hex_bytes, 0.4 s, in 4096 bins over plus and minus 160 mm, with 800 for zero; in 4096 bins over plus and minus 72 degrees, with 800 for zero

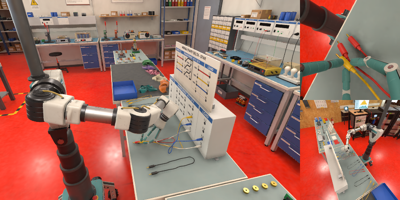R -45 776 858, -60 79 -13, 77 61 17, 15, tips 0 -20 199, 12 0 201, -9 -3 199. Base. Camera 1619, -1 48 88, 100 1 0

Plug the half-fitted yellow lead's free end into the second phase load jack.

8047FB7FE800800800EE1800800800800800800800800800800800800
